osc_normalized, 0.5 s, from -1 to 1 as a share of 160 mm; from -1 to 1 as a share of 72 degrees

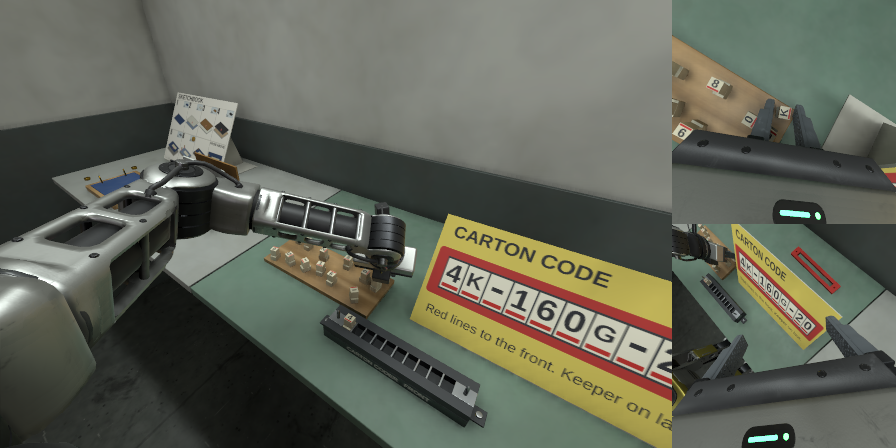R 447 -292 314, 40 47 -79, 77 -64 0, 110. L 574 168 44, 56 12 -82, 21 -98 0, 27. Base. Head 29 34. Camera 118 42 472, 73 40 -55, 48 -88 0

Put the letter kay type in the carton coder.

[0.000, 0.000, 0.000, 0.000, 0.000, 0.000, -1.00, -0.001, 0.000, 0.013, 0.000, 0.000, 0.000, 0.81, 0.000, 0.000, 0.000, 0.000, 0.000]
